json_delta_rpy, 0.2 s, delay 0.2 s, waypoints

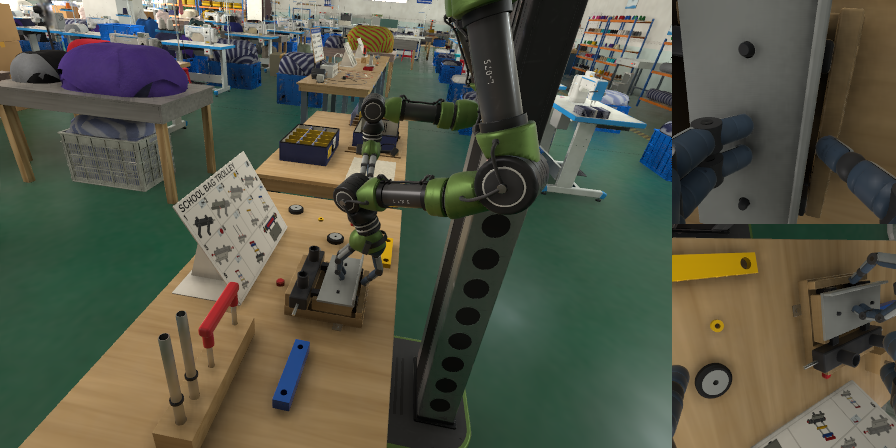R 202 -138 217, -5 60 -80, 3 80 60, 126, tips 0 -75 146, 12 74 147, -12 74 147. L 192 153 86, 21 0 -98, -98 0 -21, 42, tips 0 31 145, 12 -29 145, -12 -29 146. Base. Camera 137 957 685, 12 -87 -49, -98 -18 7

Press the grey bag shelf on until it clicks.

{"right": {"position": {"x": -0.8, "y": 0.1, "z": 0.1}, "rotation": {"roll": -0.2, "pitch": -0.2, "yaw": -0.3}, "index": {"index_x": 0.0, "index_y": -0.1, "index_z": 0.0}, "middle": {"middle_x": 0.0, "middle_y": -0.1, "middle_z": 0.0}}, "left": {"position": {"x": -1.9, "y": 1.2, "z": -19.0}, "rotation": {"roll": -0.4, "pitch": 0.8, "yaw": 0.3}, "grip": 0.35, "thumb": {"thumb_x": 0.0, "thumb_y": -0.3, "thumb_z": 0.0}, "index": {"index_x": 0.0, "index_y": -1.5, "index_z": 0.9}, "middle": {"middle_x": 0.0, "middle_y": -1.0, "middle_z": 2.0}}, "base": {"forward": 0.1, "left": 0.1, "turn_left": 0.0}}
